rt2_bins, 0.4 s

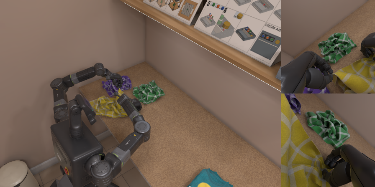R 553 209 14, 3 7 -100, 99 14 4, 15, tips 17 37 122, 21 65 125, 4 67 125, -12 64 121, -28 66 109. L 541 375 134, 5 -10 -99, -99 15 -6, 0, tips 15 -43 123, 21 -57 126, 4 -57 125, -13 -52 121, -28 -53 109. Base. Camera -125 -786 1239, 45 60 -66, 79 -62 -2

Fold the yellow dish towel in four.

0 127 128 128 128 128 128 237 129 136 126 128 124 127 128 125 128 128 126 128 128 127 128 128 128 128 128 128 128 255 128 128 128 128 128 128 128 128 128 128 128 128 128 128 128 128 128 128
